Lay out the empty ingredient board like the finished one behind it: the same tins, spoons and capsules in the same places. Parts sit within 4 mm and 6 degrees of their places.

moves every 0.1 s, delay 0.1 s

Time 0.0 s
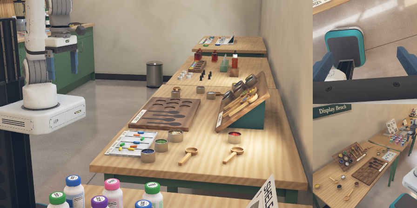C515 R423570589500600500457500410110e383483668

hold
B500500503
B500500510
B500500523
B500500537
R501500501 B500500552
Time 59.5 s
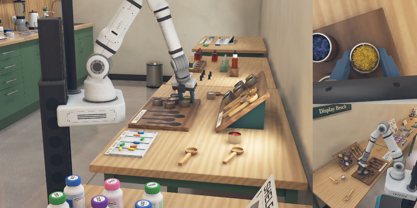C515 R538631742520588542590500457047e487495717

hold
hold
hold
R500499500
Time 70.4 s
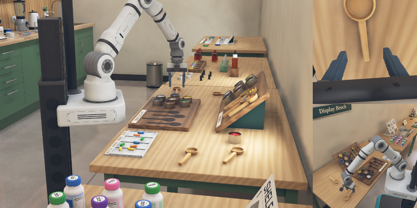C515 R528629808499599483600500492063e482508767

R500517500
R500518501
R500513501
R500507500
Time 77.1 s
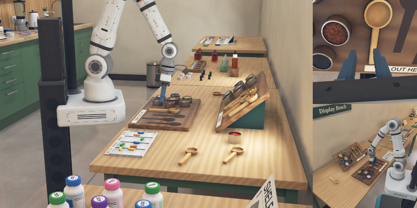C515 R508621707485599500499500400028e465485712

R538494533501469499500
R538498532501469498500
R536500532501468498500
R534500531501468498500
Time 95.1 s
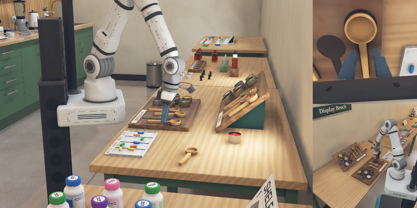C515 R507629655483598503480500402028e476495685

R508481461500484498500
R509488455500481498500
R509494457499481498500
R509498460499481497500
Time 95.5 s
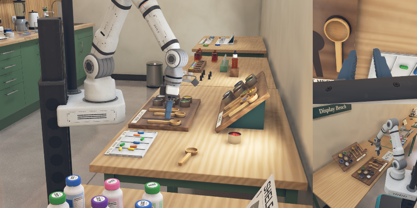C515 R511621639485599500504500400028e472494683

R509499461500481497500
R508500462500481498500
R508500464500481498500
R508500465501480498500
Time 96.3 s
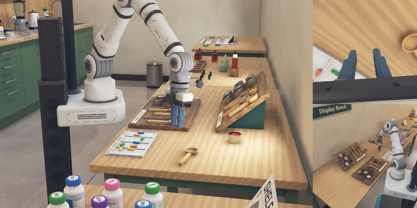C515 R518621607495600496558500419028e475503667

R508500463501481498500
R509501462501481498500
R509503460501481498500
R509508459502481499500
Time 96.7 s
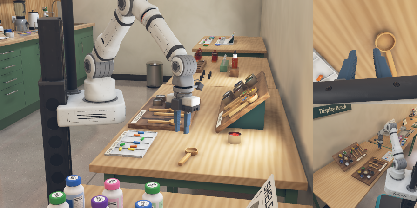C515 R522622591498600498579500439028e477511658

R509512459502482499500
R507517469501486499500
R504519481500492499500
R502512493
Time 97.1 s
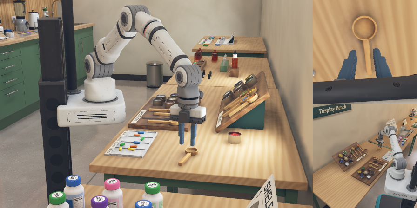C515 R526628576500600500591500459028e480525646

R501505498
R500500500
hold
R500501500
R499509501
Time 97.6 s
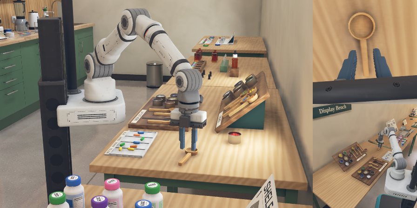C515 R526630574500600500592500460028e481528644

R499517502500501500500
R499518502
R499514501
R500508500
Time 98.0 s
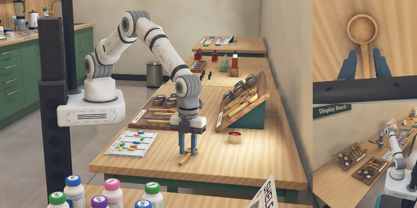C515 R526636575500600500591500459028e482531643

R500503500
hold
hold
R500500500500500500481
hold
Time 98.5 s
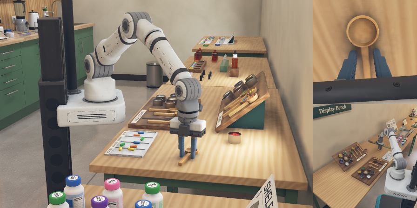C515 R526638575500600500591500459028e482531643

hold
hold
hold
hold
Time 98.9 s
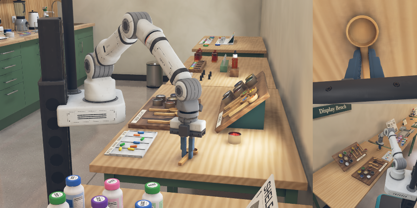C515 R526638575500600500591500459012e482531643

R500497500
R499487501500501500496
R498476505500502500500
R496470518500507500500
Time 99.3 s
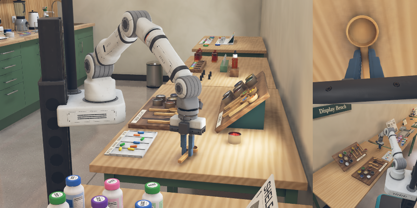C515 R525634575500600500591500458012e481530644

R493470533501513500500
R491478543501516500500
R489488546500517500500
R489495546500518500500
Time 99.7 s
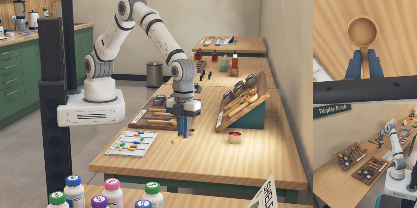C515 R521623592501600499579499439012e477512656

R490498545501518500500
R490499543501518501500
R491500541501518501500
R491500541500518500500
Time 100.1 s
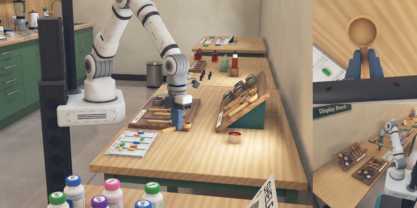C515 R518623609500600500562500422012e474505665

R491500540500518500500
R491499540501518500500
R491500540501518500500
R490500540500518500500
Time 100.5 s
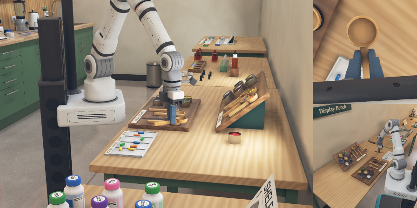C515 R513623629500600500535500406012e470496677

R491500541500518500500
R491500542501518500500
R490500543501518500500
R489500546500518500500
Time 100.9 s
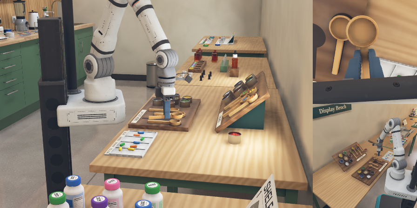C515 R509623645500600500512500401012e467492684

R489502548500518500500
R490506546501516500500
R491510542501514500500
R493514530501510500500
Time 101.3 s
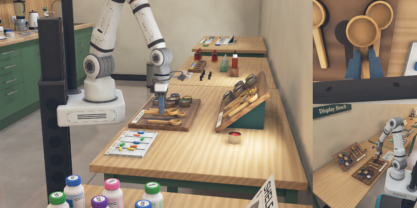C515 R504624665500600500486500401012e464487694

R496516518501505500500
R498511507
R500503502500501500500
hold
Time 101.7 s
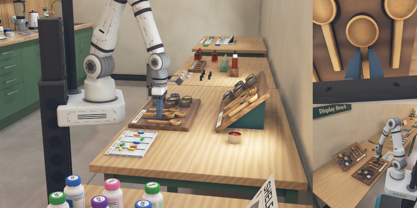C515 R503630672500600500479500402012e466488696

hold
R500500500
hold
R499501500
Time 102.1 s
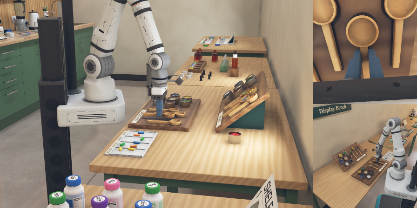C515 R503629672500600500479500402012e466488696

R500504499
R500507500
R500508500
R499505500
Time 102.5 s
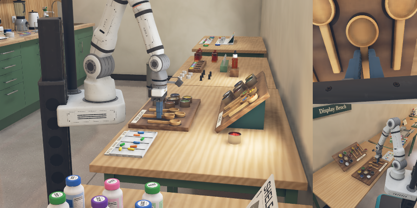C515 R503632672500600500479500402012e468489695

R500502500
hold
R500500500
hold
R500500500500500500516
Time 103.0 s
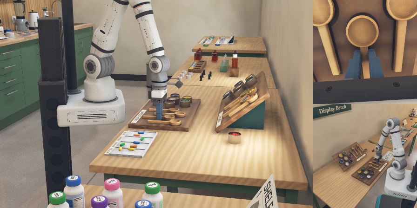C515 R503633672500600500479500402012e469490694

hold
hold
hold
hold
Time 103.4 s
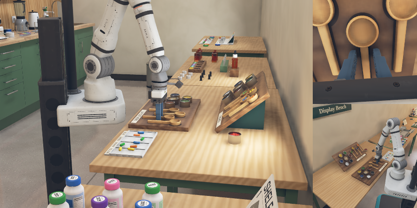C515 R503633672500600500479500402028e469490694

hold
R499493499500499500500
R498481497
R494475488500495500500
R487476474500488500500
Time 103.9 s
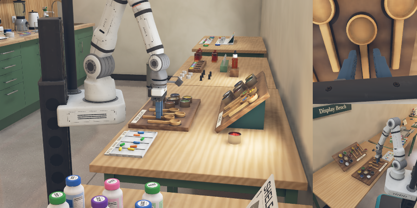C515 R502629671500600500480500402028e466488696

R483483464500484500500
R482490462500483500500
R482495464499482500500
R483498465499481500500
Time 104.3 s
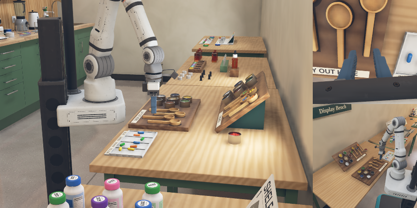C515 R496621658500600500501500400028e457486694

R483500466499482501500
R484501467500482501500
R485500468500482500500
R485500468499482500500
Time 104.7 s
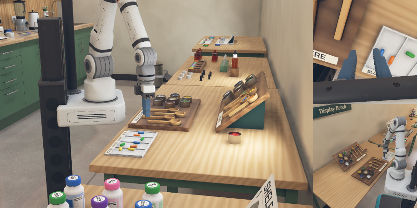C515 R489621643500600500528500404028e456487688

R484500468499482500500
R484500469500482501500
R485500468500482501500
R485500467499482500500
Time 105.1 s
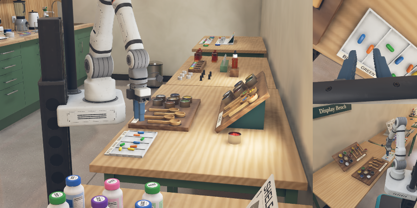C515 R481621627500600500556500417028e454490678

R484501466499482500500
R483502465499482500500
R482505464500482500500
R482510463500483500500
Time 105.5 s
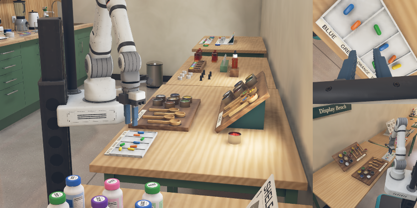C515 R474622612501600500576499435028e452494669

R485515468499486500500
R490519479499491500500
R495515490500495501500
R498507497
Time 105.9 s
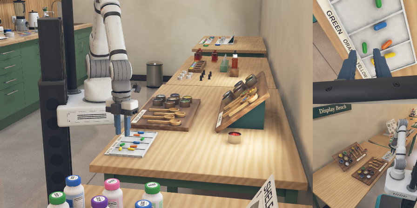C515 R469629601501600500586499450028e451500659

R500501500499500500500
hold
hold
R498507496500501500490
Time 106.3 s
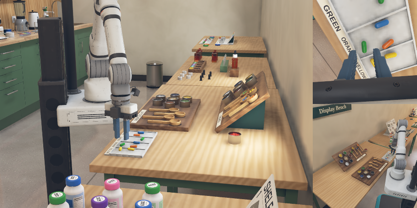C515 R469629600500600500587499450028e451500659

R495513493501502500500
R495515494501502500500
R498512497
R500507500
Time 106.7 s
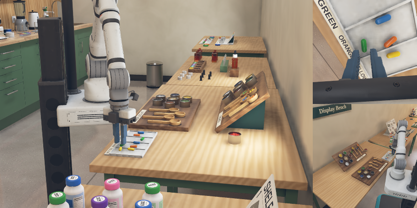C515 R467635598500600501586500449018e451504655

hold
hold
R500500500500500500491
hold
hold
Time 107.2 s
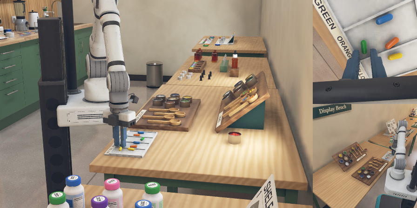C515 R467636598500600500586500449018e452504654

hold
hold
hold
R500494501
R501482502499500500500
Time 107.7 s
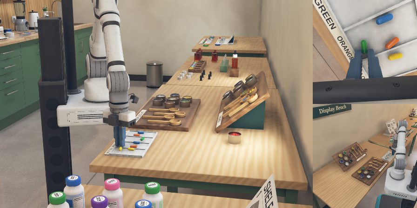C515 R467636598500600500586500448010e452504654

R505472510498499501500
R511470523496498503500
R517476534494497504500
R521485541493496504500
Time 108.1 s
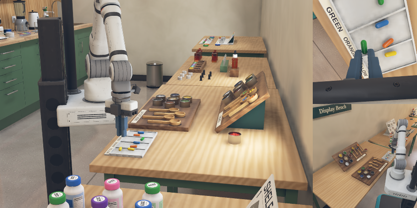C515 R469626603498600497586500450010e451497664

R522493544492496504500
R523497545492496505500
R523499545491495505500
R523500544491495504500
